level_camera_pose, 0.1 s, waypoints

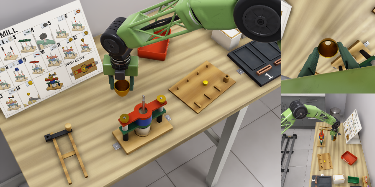R -57 1020 807, 0 100 0, 100 0 -6, 56. Base. Camera 1099, 1 79 61, 100 -1 0
R486755452500600500600500494056 B500500500

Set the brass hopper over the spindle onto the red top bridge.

R488742447500600500597500475051
